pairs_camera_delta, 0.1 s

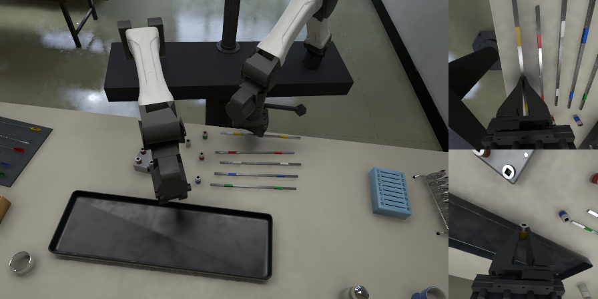R -147 89 759, -7 67 74, 95 -19 26, 15. L 113 -48 895, -7 56 82, -3 82 -57, 5. Camera 747, 7 -57 -82

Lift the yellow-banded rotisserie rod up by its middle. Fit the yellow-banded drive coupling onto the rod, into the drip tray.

R: position x=+42 y=+0 z=-30 rotation rx=-12.1 ry=+1.1 rz=-2.1 grip=-10 | L: position x=+13 y=-10 z=-12 rotation rx=+0.0 ry=-2.1 rz=-1.7 grip=-5
